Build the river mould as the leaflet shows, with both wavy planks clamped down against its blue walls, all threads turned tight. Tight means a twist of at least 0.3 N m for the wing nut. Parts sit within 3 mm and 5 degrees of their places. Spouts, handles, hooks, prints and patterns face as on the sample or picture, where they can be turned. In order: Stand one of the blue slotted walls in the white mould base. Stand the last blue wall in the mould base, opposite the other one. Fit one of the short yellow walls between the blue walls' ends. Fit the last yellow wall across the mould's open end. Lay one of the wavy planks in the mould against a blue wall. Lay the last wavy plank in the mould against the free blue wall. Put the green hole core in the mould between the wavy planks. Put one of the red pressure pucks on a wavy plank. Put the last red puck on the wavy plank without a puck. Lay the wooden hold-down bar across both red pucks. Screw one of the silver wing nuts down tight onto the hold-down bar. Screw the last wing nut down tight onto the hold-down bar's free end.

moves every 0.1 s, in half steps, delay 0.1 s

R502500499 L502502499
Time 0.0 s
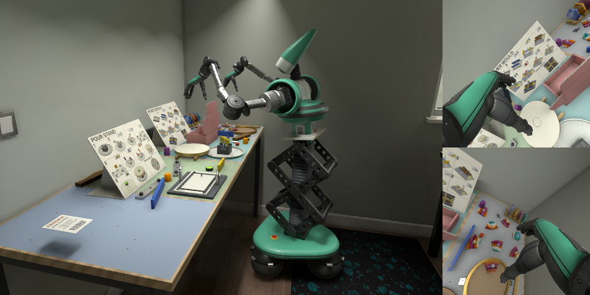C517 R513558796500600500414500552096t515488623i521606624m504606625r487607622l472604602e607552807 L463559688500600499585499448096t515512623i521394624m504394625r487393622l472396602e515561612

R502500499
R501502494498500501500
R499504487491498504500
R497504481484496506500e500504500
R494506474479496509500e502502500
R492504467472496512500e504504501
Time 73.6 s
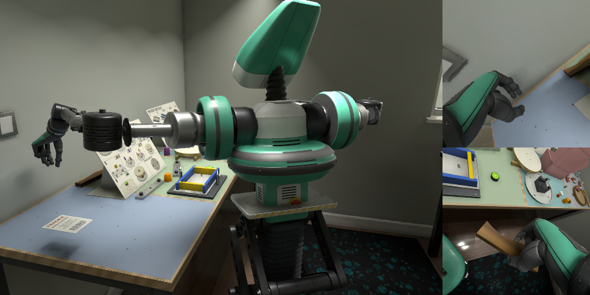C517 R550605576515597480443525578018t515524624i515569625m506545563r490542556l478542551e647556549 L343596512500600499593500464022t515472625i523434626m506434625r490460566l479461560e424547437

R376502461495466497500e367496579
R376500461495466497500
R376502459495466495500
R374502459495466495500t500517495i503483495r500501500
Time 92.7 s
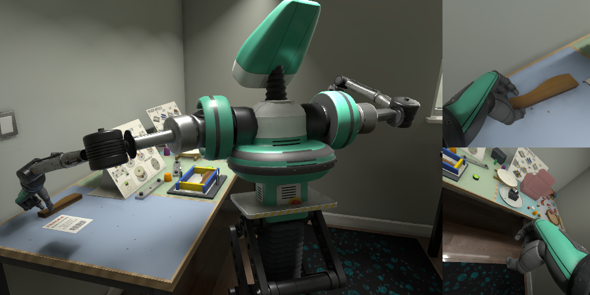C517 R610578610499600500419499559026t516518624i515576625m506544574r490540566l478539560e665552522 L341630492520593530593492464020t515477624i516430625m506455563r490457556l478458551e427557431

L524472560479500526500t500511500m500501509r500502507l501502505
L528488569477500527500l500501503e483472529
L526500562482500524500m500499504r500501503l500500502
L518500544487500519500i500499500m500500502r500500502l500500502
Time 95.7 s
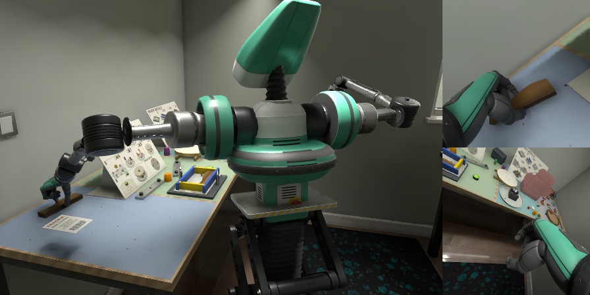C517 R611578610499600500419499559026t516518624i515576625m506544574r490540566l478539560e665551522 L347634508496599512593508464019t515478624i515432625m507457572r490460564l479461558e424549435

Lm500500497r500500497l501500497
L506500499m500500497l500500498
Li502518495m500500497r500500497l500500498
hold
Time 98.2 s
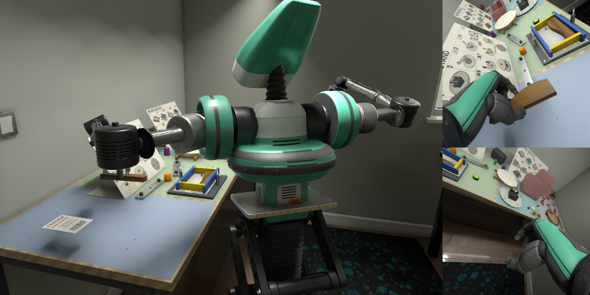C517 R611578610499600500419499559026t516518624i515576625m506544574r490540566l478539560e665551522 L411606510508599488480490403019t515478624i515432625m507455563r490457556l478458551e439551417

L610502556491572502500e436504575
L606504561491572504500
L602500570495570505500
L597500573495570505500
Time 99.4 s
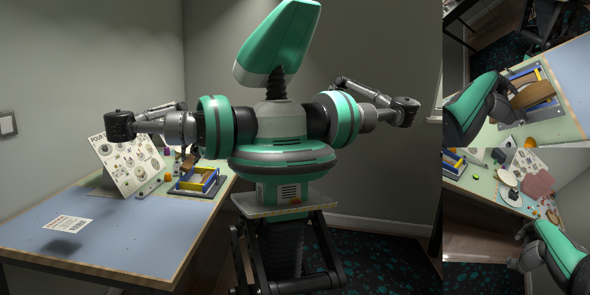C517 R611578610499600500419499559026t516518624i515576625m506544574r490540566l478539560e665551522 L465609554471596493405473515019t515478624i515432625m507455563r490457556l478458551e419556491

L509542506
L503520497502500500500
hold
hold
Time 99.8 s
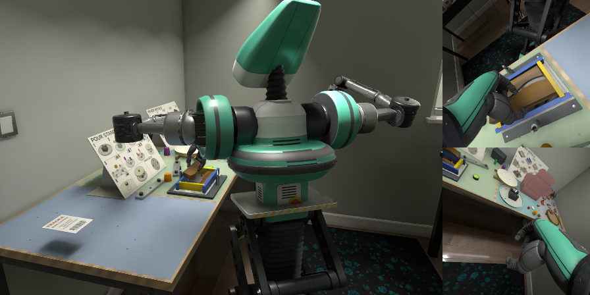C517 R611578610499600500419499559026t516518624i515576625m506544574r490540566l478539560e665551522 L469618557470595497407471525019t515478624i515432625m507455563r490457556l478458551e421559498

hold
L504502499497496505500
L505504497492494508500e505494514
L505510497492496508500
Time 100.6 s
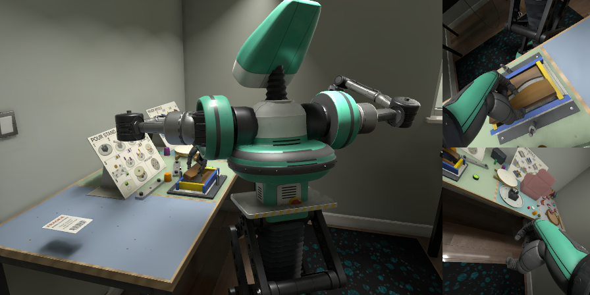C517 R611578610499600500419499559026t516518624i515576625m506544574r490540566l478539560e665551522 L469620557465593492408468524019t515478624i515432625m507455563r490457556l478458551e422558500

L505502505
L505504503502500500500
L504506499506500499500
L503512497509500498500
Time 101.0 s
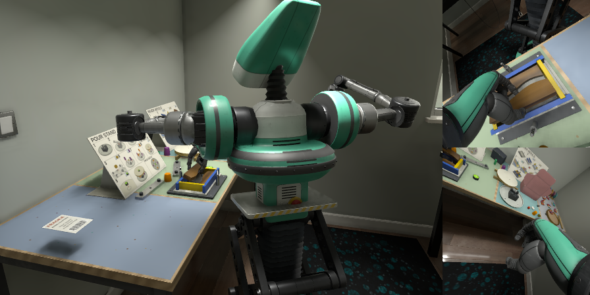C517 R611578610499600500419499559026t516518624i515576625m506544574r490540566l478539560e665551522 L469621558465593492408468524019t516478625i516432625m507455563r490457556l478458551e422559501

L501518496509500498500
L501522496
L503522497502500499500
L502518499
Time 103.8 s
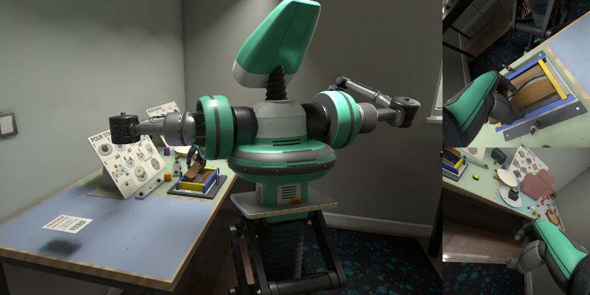C517 R611578610499600500419499559026t516518624i515576625m506544574r490540566l478539560e665551522 L469619557470595503407471520019t515478625i515432625m507455563r490457556l478458551e419559494

L502514499501502504500
L502516500
L502510500
L503504503
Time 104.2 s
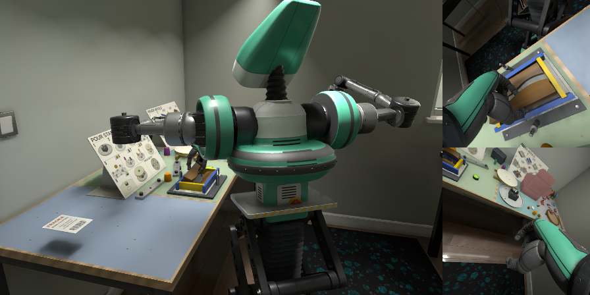C517 R611578610499600500419499559026t516518624i515576625m506544574r490540566l478539560e665551522 L469621557467594504408467521019t515478625i515432625m507455563r490457556l478458551e420559495

L505500505
L503502503504500501500
L503506497506500499500
L502514492509500498500
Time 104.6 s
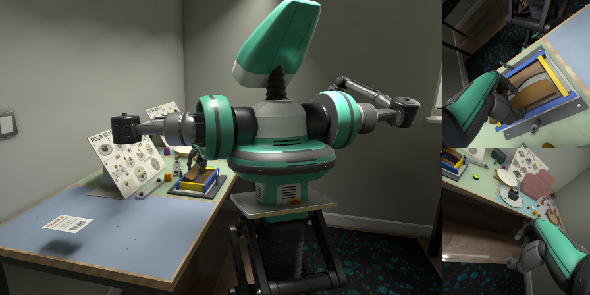C517 R611578610499600500419499559026t516518624i515576625m506544574r490540566l478539560e665551522 L469622558467594505408467520019t515478625i515432625m507455563r490457556l478458551e420559495

L501518494509500498500
L503520495
L503522497e498500493
L503522497t502481495i502516495
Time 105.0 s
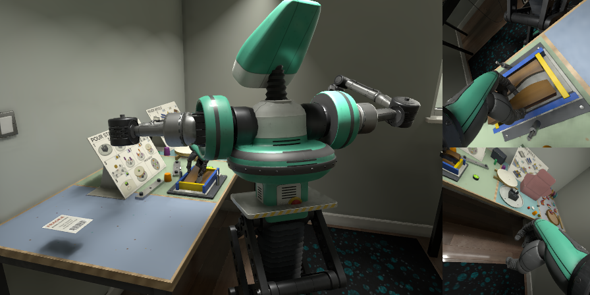C517 R611578610499600500419499559026t516518624i515576625m506544574r490540566l478539560e665551522 L469625558468594510407467519020t515479625i515434625m507455563r490457556l478458551e419560492

L500522498i502513497
L500520498i501510498
hold
hold
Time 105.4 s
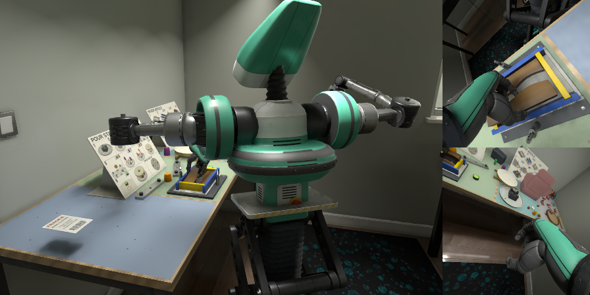C517 R611578610499600500419499559026t516518624i515576625m506544574r490540566l478539560e665551522 L469626558468594510407467518022t515483625i515437624m507455563r490457556l478458551e419560492

hold
L503504497500498502500
L505494497499496504500
L505494495499496506500
L507498496498498510500t502478495i502513496
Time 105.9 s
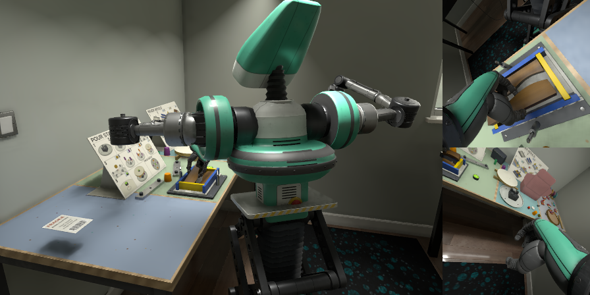C517 R611578610499600500419499559026t516518624i515576625m506544574r490540566l478539560e665552522 L469625558467594509408465517020t515479624i515433625m507455563r490457556l478458551e419560492

L508500494498500510500
L508500494498500508500i503517495
hold
hold
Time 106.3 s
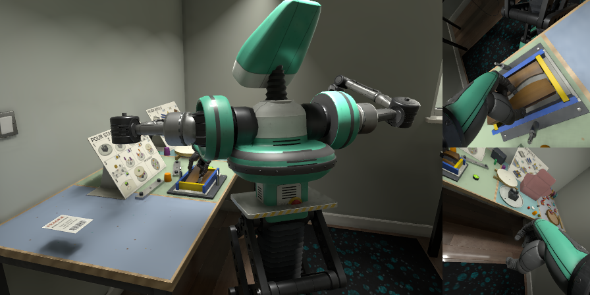C517 R611578610499600500419499559026t516518624i515576625m506544574r490540566l478539560e665552522 L470625557461592508410460517019t516477624i515432626m507455563r490457556l478458551e420559494

hold
L500496500492500500500
L500490502485500502500t501482495
L499488504483500502500
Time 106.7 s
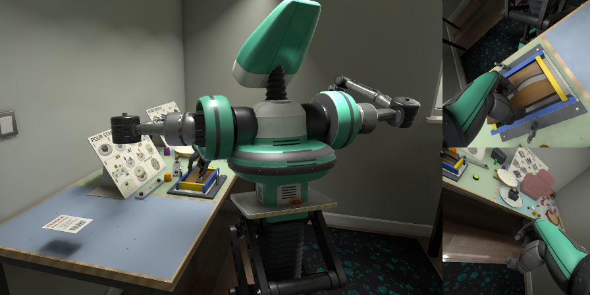C517 R611578610499600500419499559026t516518624i515576625m506544574r490540566l478539560e665552522 L469624557461592505410461519019t516477624i515432626m507455563r490457556l478458551e420559495

L500488502485500501500
L499492498490500500500
L499498494
hold
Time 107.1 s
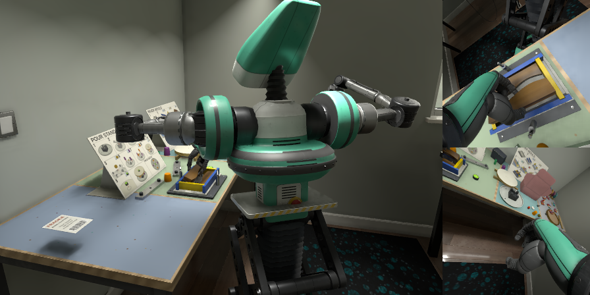C517 R611578610499600500419499559026t516518624i515576625m506544574r490540566l478539560e665552522 L469622557461592496410462522019t516477624i515432626m507455563r490457556l478458551e422559499

hold
L504504499496500501500
L504506499493500502500
L504512501491500502500
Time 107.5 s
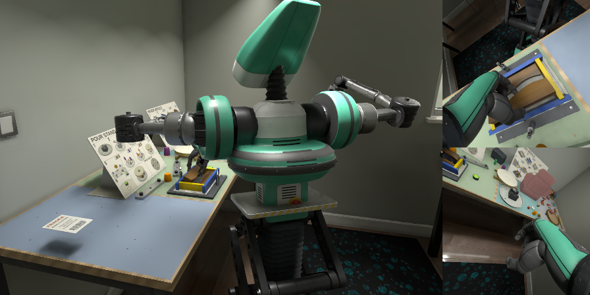C517 R611578610499600500419499559026t516518624i515576625m506544574r490540566l478539560e665552522 L469623556460592495410463523019t515477624i515432626m507455563r490457556l478458551e422559499

L503516503491500502500
L503518503
L504518501
L502516499
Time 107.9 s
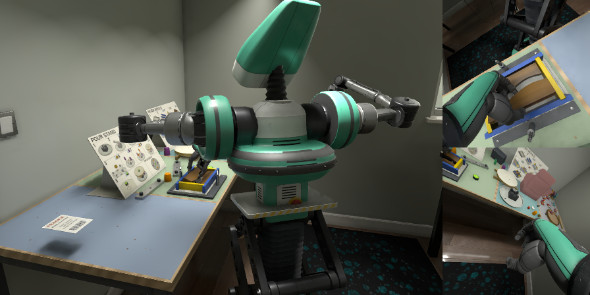C517 R611578610499600500419499559026t516518624i515576625m506544574r490540566l478539560e665552522 L469626557460591490410463525019t515477624i515432626m507455563r490457556l478458551e423560503

L502514499
hold
hold
hold
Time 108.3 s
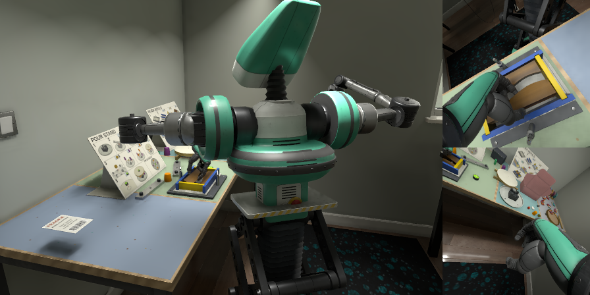C517 R611578610499600500419499559026t516518624i515576625m506544574r490540566l478539560e665551522 L469628557460591490410463525019t515478624i515433626m507455563r490457556l478458551e423561503

L502500499
hold
hold
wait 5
Lt501487498i502512497
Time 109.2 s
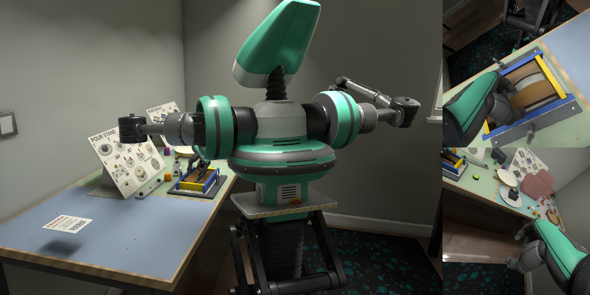C517 R611578610499600500419499559026t516518624i515576625m506544574r490540566l478539560e665552522 L469628557460591490410463525019t515478624i515432626m507455563r490457556l478458551e423561503

Lt500496499i500503499
Lt500501500i500499500
Lt500501500i500498500
Lt500501500i500498500
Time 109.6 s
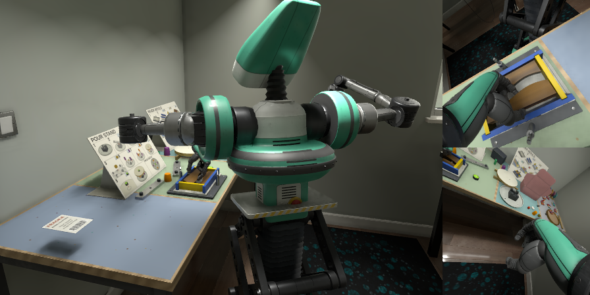C517 R611578610499600500419499559026t516518624i515576625m506544574r490540566l478539560e665552522 L468627557460591490410463525022t515480624i515432626m507455563r490457556l478458551e423561503

Lt500501500i500497500
Lt500504500i500492500m500501502r500501502l500501501
Li500490500m500501506r500502504l500501504
Lt501504500i500489500r500504505l500501503
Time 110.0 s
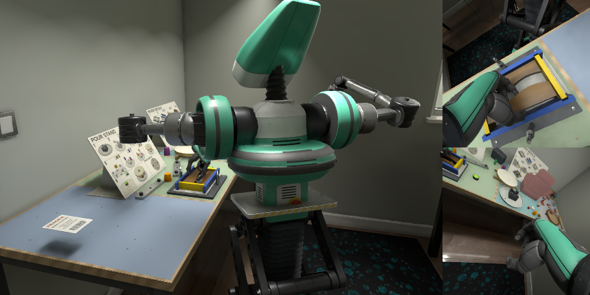C517 R611578610499600500419499559026t516518624i515576625m506544574r490540566l478539560e665552522 L468627557460591490410463524024t515483624i516431625m507456564r490457557l478459551e423561503

L505502497t500501500i499488500m500500506r500502506l501501505
Lt500499500i499488500m500500506r500500504
L507498496501500506500t500498500i499487500r500499503l500500503
L507496496503500513500t500498500i499486500r500500502l500500502
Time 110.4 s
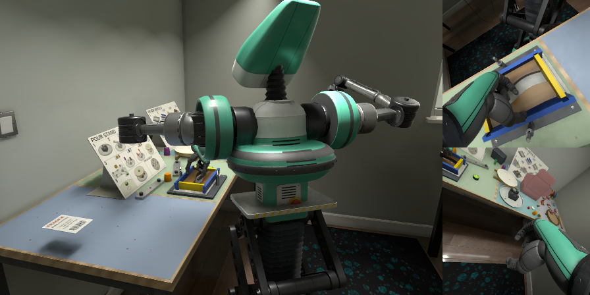C517 R610578610499600500419499559026t516518624i515576625m506544574r490540566l478539560e665552522 L468627557459591490410463524026t515484624i516429625m507457572r490460563l479460557e423561503

L507494496504502516500r500500502
L508494494503502513500t500499500i499487500r500500502
L507496496l500500501
L507500496
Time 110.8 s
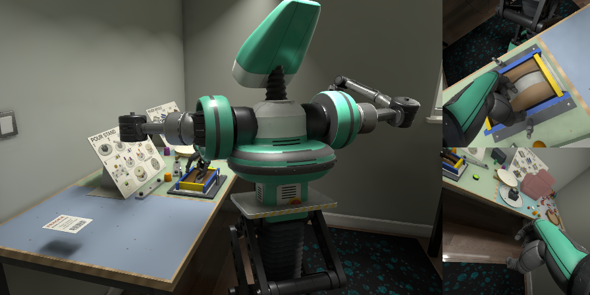C517 R611578610499600500419499559026t516518624i515576625m506544574r490540566l478539560e665552522 L467625557451587493414454523027t515483624i515424625m507457574r490460566l478460558e424560503

Li500490501
Ll501501501
L505502497
L500502498i500492500
L497502497i500493500
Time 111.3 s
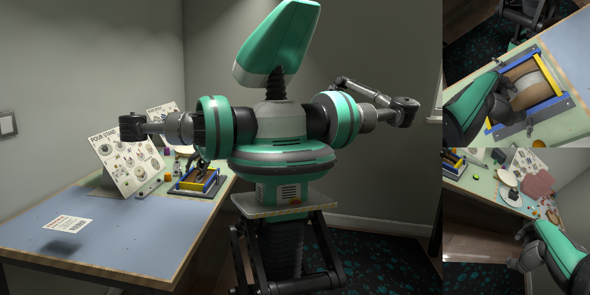C517 R611578610499600500419499559026t516518624i515576625m506544574r490540566l478539560e665552522 L467625557451587493414454524029t515482624i515421626m507457574r490459566l479461560e424560504

L494502499i500495499
L492502500i500497499
Li500500499
Li500504500
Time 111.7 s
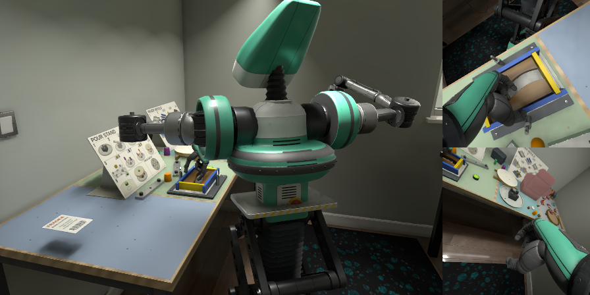C517 R611578610499600500419499559026t516518624i515576625m506544574r490540566l478539560e665552522 L465625557451587493414454524031t515482624i515416625m507457574r490460566l479461560e423560503

L507498498i500507500
L509498496
L509498498i500504500
hold
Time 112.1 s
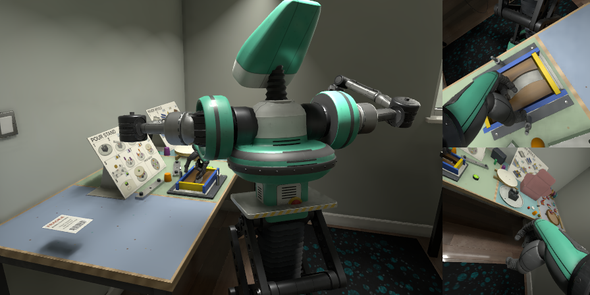C517 R611578610499600500419499559026t516518624i515576625m506544574r490540566l478539560e665552522 L466625557451587493415454524028t515482624i515423625m507457574r490460566l479461560e423560503

hold
hold
L496502499
L492504500
L494504501
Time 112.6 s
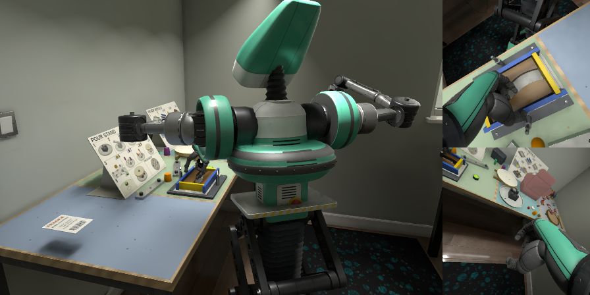C517 R611578610499600500419499559026t516518624i515576625m506544574r490540566l478539560e665552522 L465625557451587493415454524027t515482624i515424625m507457574r490460566l479461560e423560503

hold
L507500498
L513498497
hold
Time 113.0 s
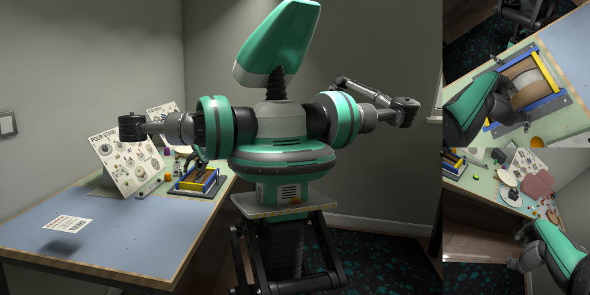C517 R611578610499600500419499559026t516518624i515576625m506544574r490540566l478539560e665552522 L465625557451587493415454524027t515482624i515424625m507457574r490460566l479461560e423560503

hold
hold
R512512501 L503480497t500506500i500494500
R526524504 L505456497
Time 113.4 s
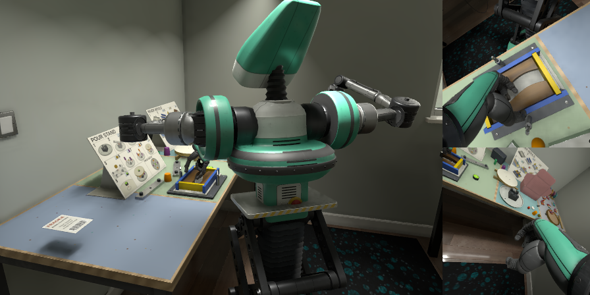C517 R611578610499600500419499559026t516518624i515576625m506544574r490540566l478539560e665552522 L466625557451587493415454524027t515482624i515424625m507457574r490459566l479461560e424560503

R542542506 L504426499
R553554509 L504412499i500498500
R559562510 L502418499e497470495
R559558512 L503440497t500501500e497476495
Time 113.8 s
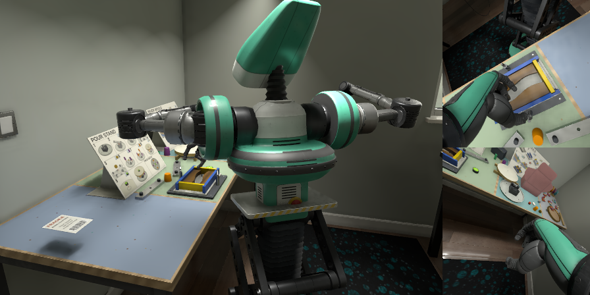C517 R619586612499600500419499559026t516518624i515576625m506544574r490540566l478539560e666552520 L466609557451587493414454524036t515488624i515418625m507457574r490459566l479461560e423556503

R547548510 L502470499
R532534506 L502492499
R516518502
hold
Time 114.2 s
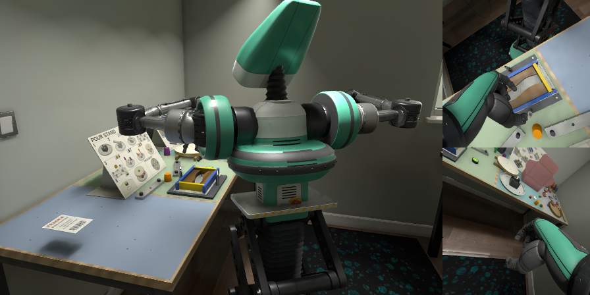C517 R627595614499600499419499559026t516518624i515576625m506544574r490540566l478539560e666552519 L466603557451587493415454524036t515489624i515418625m507457574r490459566l479461560e423553503

hold
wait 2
B501499501
B502496504
B504491508
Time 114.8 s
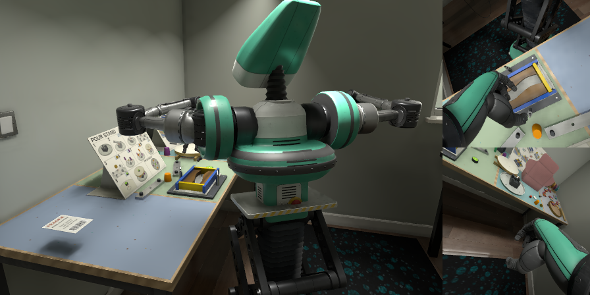C517 R627595614499600500419499559026t516518624i515576625m506544574r490540566l478539560e666552519 L466603557451587493415454524037t515489624i515418625m507457574r490459566l479461560e423553503

B507486513
R508506500500500500500 B510481517
B512476522
B515472526
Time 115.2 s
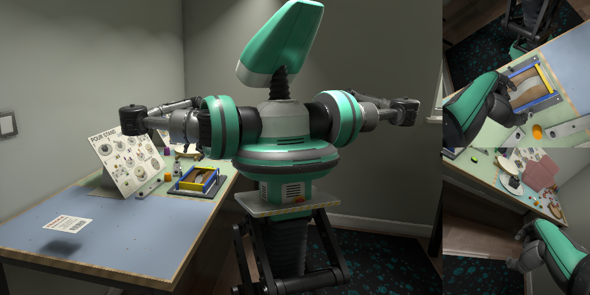C517 R627595620499600500417499556026t516518624i515576625m506544574r490540566l478539560e669552527 L468603558451587491414454521037t515489624i515418625m507457574r490459566l479461560e426553503

B517468530
B520464533
B522460538
R504504501 B524456541
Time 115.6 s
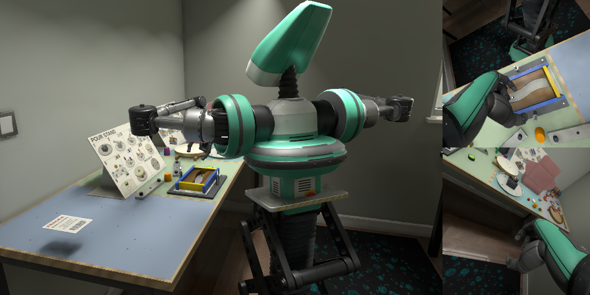C517 R625595636499600500413500549026t516518624i515576625m506544574r490540566l478539560e675552547 L471604561452587487412454514037t515489624i515418625m507457574r490459566l479461560e435553502

B526452545
B528449548
B530446551
B531443553
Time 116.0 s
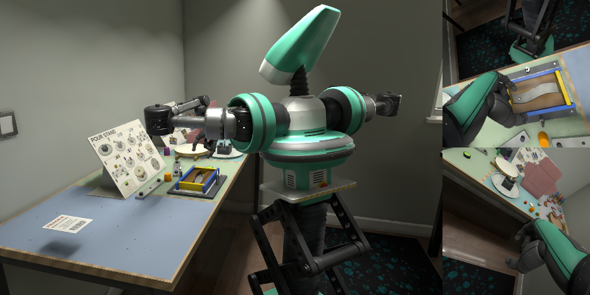C517 R620595661499600500407499537026t516518624i515576625m506544574r490540566l478539560e680552578 L477603566454587481411454502037t515489624i515418625m507457574r490459566l479461560e448553504

B533441556
B535439558
B536437559
B537435561
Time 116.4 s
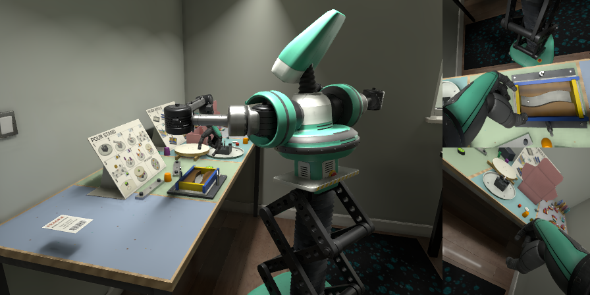C517 R608595690499600500402499522026t516518624i515576625m506544574r490540566l478539560e681552618 L483603574458587474412454488037t515489624i515418625m507457574r490459566l479461560e464553507

B538434563
B538433564
B538432564
B539432564
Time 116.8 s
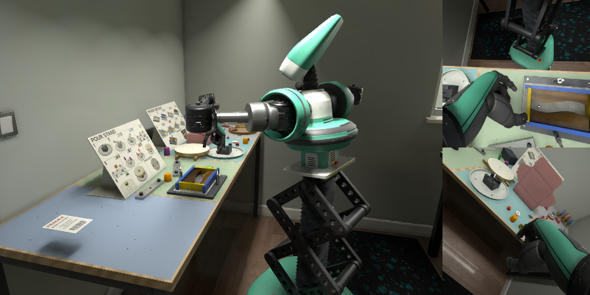C517 R590595720499600499400499504026t516518624i515576625m506544574r490540566l478539560e675552663 L487603584463587467416454472037t515489624i515418625m507457574r490459566l479461560e481553515

B539432564
B539433563
B538434563
B537435562
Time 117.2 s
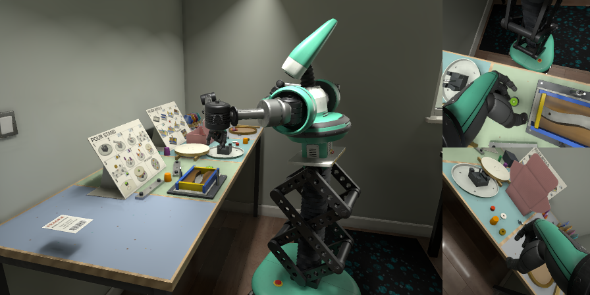C517 R566595748500600499401499486026t516518624i515576625m506544574r490540566l478539560e660552707 L490603594470587461422454457037t515489624i515418625m507457574r490459566l479461560e497553525

B536435560
B535437558
B534440558
B532443556
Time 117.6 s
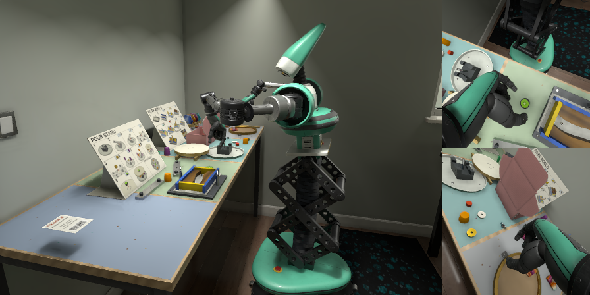C517 R539596770500600499405499468026t516518624i515576625m506544574r490540566l478539560e640552745 L491603606477587456431454445037t515489624i515418625m507457574r490459566l479461560e511553536

B531445553
B530447549
B528449546
B525453543
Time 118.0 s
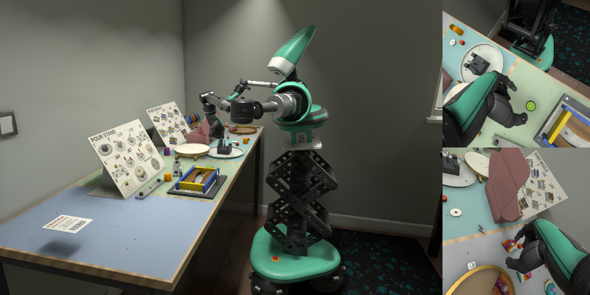C517 R512595784500600499411499454026t516518624i515576625m506544574r490540566l478539560e616552775 L491603614484587453440454434037t515489624i515418625m507457574r490459566l479461560e521553549

B523457540
B521462537
B519466533
B516470528
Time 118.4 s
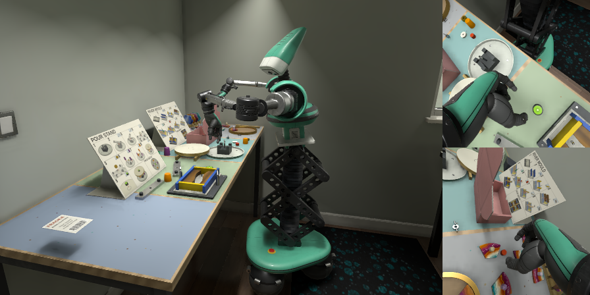C517 R491595792500600499417499444026t516518624i515576625m506544574r490540566l478539560e595552795 L489603621490587451449454428037t515489624i515418625m507457574r490459566l479461560e527553560

B514473524
B511478520
B508483516
B506488511
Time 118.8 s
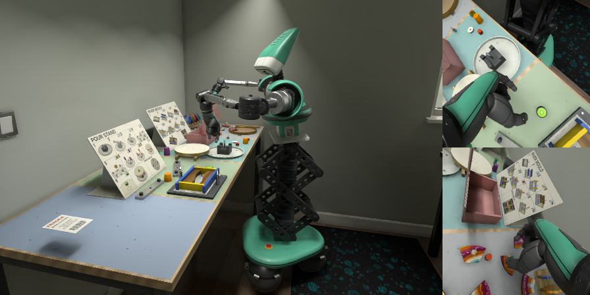C517 R477596796500600499422500438026t516518624i515576625m506544574r490540566l478539560e580552807 L488603625494587451454454424037t515489624i515418625m507457574r490459566l479461560e530553567

B504493507
hold
hold
hold
